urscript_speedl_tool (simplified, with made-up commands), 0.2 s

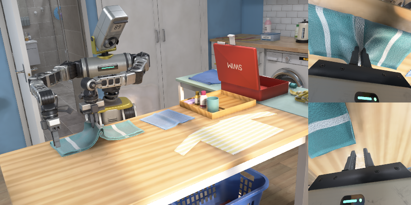R -469 578 1264, 8 99 -12, 52 -14 -84, 24. L -337 577 1454, -1 100 1, 86 0 51, 9. Base. Camera 650, -2 32 95, 100 7 0

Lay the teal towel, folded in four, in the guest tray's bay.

right: speedl(in_tool([0.000, 0.000, 0.000, 0.00, 0.00, 0.00]), a=5)
right: rq_move(200)
left: speedl(in_tool([-0.010, 0.024, -0.192, 0.00, -0.04, -0.04]), a=5)
left: rq_move(246)
set_base([0.000, 0.000, 0.00])
